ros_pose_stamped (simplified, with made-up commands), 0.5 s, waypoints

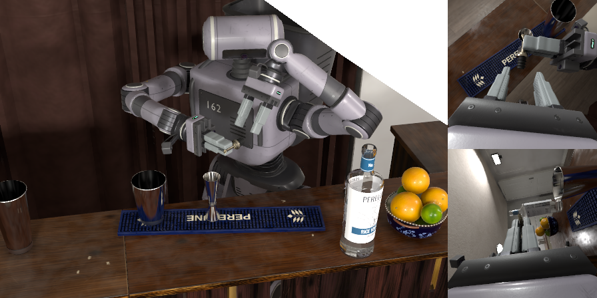R 469 263 199, 8 100 1, 0 1 -100, 8. L 391 275 233, 57 -5 -82, -10 -100 0, 46. Camera 1550 1139 1061, -66 -54 -53, -63 78 -1
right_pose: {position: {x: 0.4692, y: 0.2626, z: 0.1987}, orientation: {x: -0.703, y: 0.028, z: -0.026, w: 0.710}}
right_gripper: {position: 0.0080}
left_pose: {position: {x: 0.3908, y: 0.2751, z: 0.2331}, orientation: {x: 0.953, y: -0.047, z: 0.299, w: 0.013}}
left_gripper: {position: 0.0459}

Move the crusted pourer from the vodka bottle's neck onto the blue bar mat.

right_pose: {position: {x: 0.4693, y: 0.2627, z: 0.1987}, orientation: {x: -0.703, y: 0.028, z: -0.026, w: 0.710}}
right_gripper: {position: 0.0000}
left_pose: {position: {x: 0.4178, y: 0.2753, z: 0.1977}, orientation: {x: 0.953, y: -0.047, z: 0.298, w: 0.013}}
left_gripper: {position: 0.0339}
